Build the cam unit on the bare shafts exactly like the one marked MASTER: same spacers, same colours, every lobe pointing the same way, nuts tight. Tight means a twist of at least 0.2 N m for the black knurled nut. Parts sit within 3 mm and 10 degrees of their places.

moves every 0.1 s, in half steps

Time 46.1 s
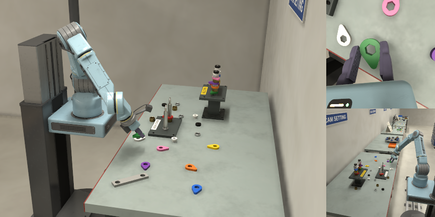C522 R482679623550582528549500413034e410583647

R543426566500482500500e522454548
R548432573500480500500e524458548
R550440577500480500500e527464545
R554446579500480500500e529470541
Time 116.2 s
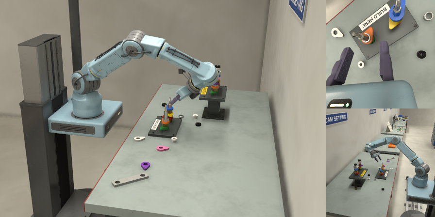C522 R519659670442573537554500584050e472595670

R468498405500434497500
R462504403498430496500
R459508408498432496500
R458512409498430496500
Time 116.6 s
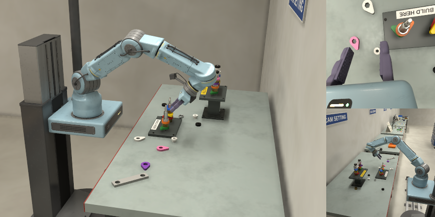C522 R511660649434575505506500600050e471594670

R456514408499430494500e458474479
R455516410501430496500e450472473
R455520410501432496500e445472474
R455522410501430496500e437472474
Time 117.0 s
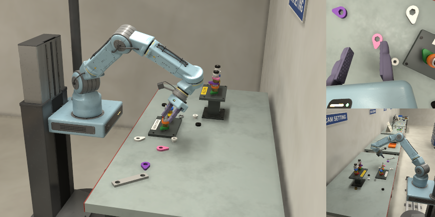C522 R501663630443577473456499590050e461588665

R455524412501432496500e433474473
R455526412502432497500e427478471
R454530411504432495500e423482466
R452532410504432495500e420488464
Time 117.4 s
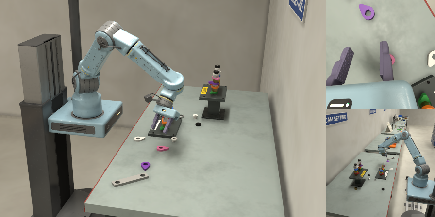C522 R491669610466580450417499556050e446584658

R452538410504432498500e418498460
R455544412504436498500e420510456
R459550420504442498500
R466550435504450498500
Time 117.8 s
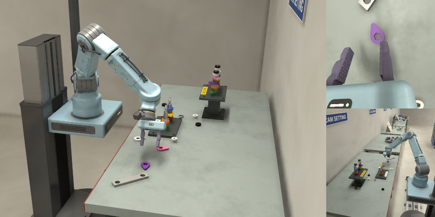C522 R482679592492581443401499513050e429585649

R478544459503462500500
R490532480501478498500
R498516493501490498500
hold
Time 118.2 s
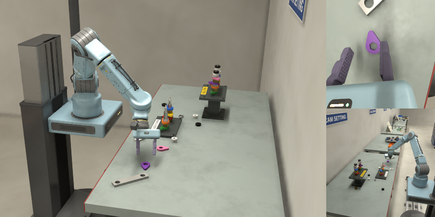C522 R479685588501582443400500498050e424589644

R500500500
hold
R500506500
R500522500
R501538498e506524482
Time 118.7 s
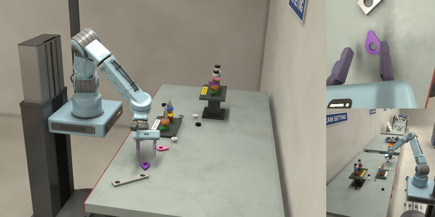C522 R480687588501582443400500498050e424590644

R501542498e507528480
R502538501e507526483
R503528502
R503518500
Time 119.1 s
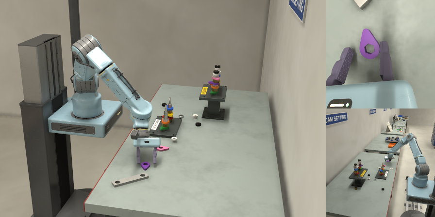C522 R480695588501582443400500498050e426595640

R503510500
R503506500500500500477
R503502500
hold
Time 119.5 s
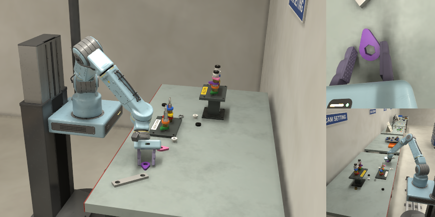C522 R481696588501582443400500498037e426596639

hold
hold
hold
hold
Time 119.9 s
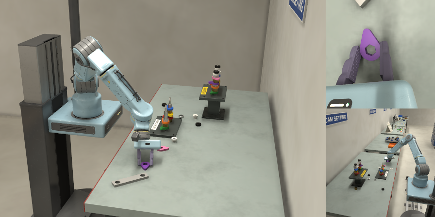C522 R481696588501582443400500498034e426596639

R502472501500500500490
R501444506500504500500
R507426528498522499500
R512426551500540500500e524454545
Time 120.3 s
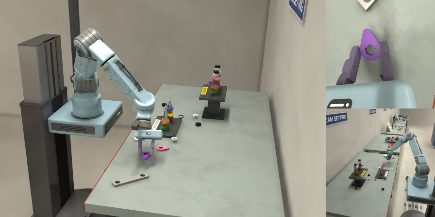C522 R482684592495582443400501509034e427589645

R519434576500550500500e537460547
R521440590500556500500e549464551
R526446599500560503500e555472550
R528450600502564501500e556482546
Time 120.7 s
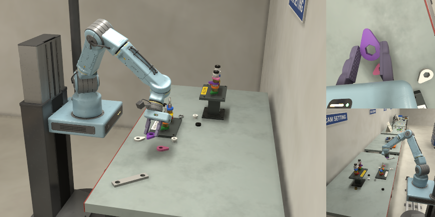C522 R486671611472582450413500549034e436582655

R529454606500566500500e555486543
R530458604500566500500e554492538
R530462604502566501500e550498534
R532464605502566501500e546502532
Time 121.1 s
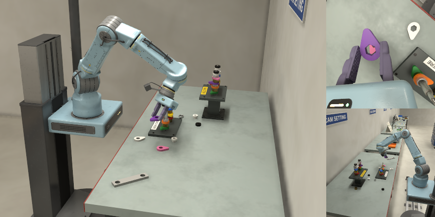C522 R493662634452582469446500584034e447579664

R533468607502566501500e544504528
R535472608500566500500e539506524
R533478607500564500500e533508519
R535484605502560501500e530508517
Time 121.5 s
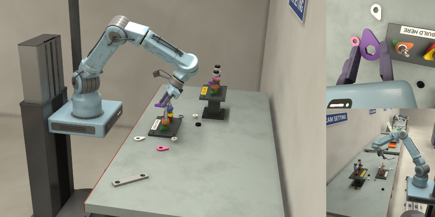C522 R500656657443582495491500600034e455580669

R530498591502550501500e526510509
R524512575502542501500e520514503
R516518549500530500500e515514496
R509520522500516500500
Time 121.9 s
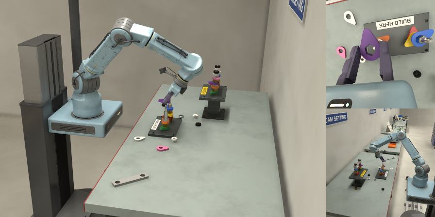C522 R505659671444582510518500598034e459582671

hold
R500506500500502500500
hold
hold
R500514500
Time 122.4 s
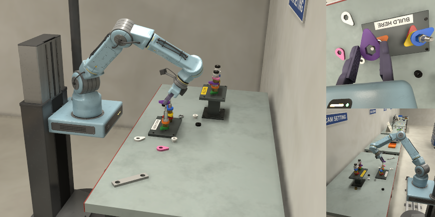C522 R505660671444582511520500598034e460583670

R500530500500502500500
R501540498
R501538498
R500528500
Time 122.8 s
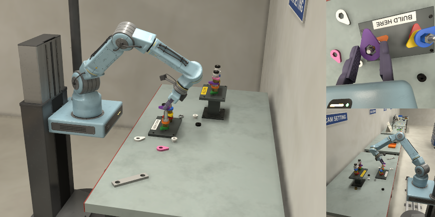C522 R505667671444582512521500598034e462586668

R500516500
R500508500
R500508500
R500510500
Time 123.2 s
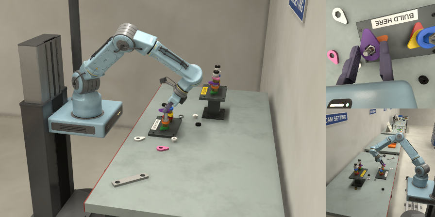C522 R505670671444582512521500598034e463588667

R500510500
R500510500
R500510500
R500512500
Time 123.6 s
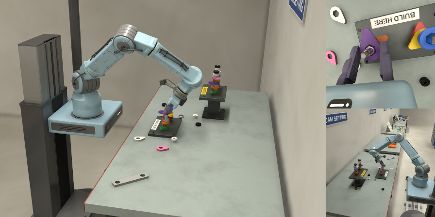C522 R505672671444582512521500598034e463589666

R500516500
R500522500e505516486
R500526500
R500520500
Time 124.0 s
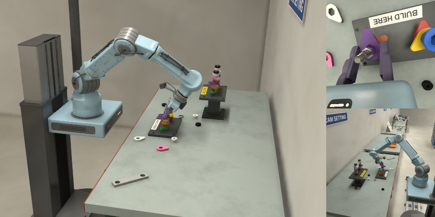C522 R505677671444582512520500598034e464591664

R500510500
R500506500
hold
hold
